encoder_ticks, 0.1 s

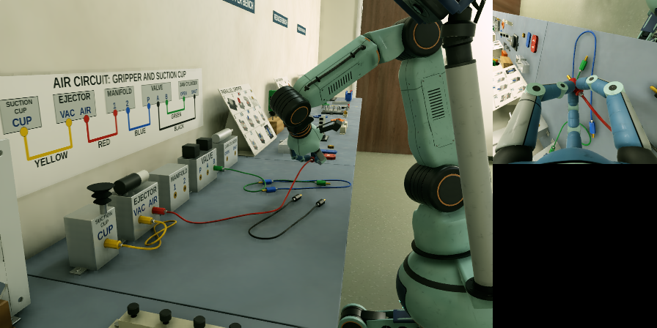R joints -28 -6 117 -42 94 -37, 309 -30 105, -14 -74 -65, 15 64 -76, 6, tips 0 -8 141, 12 4 143, -12 4 143. Torso joints 21. Base. Camera 176 1053 371, 28 -92 -26, -96 -29 0
1731,1980,3377,1570,3116,1630,6,0,-8,141,12,4,143,-12,4,143,21,0,0,2048

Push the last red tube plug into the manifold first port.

1647,1941,3415,1493,3015,1568,8,0,-1,137,-17,-4,122,17,-4,122,21,0,0,2048
